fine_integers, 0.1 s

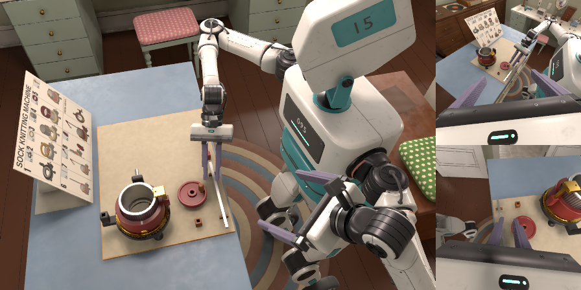R 391 -80 118, 26 56 -78, 89 -45 -3, 26. L 337 228 431, 22 -74 -64, -86 -45 22, 128. Base. Camera 612 559 1161, -22 -57 -79, -93 38 -2
39102,-8024,11818,-22739,-13902,-7698,2647,33709,22778,43054,21186,-11370,7976,12800,0,0,0

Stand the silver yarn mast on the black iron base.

37986,-8086,9643,-21269,-15510,-7437,2647,33762,22812,43059,21194,-11366,7972,12800,1,-2,-3
